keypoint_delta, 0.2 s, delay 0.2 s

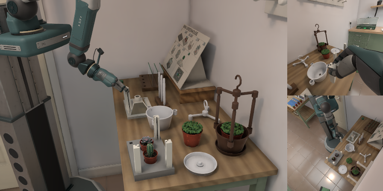R -102 440 984, 62 71 33, 47 0 -88, 8, tips 15 31 124, 16 61 125, 7 45 64. Base. Camera 652, -2 43 90, 100 5 0

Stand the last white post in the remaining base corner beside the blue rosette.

R463513425525499455508499465t501506499i501494499m500500500 B500500500
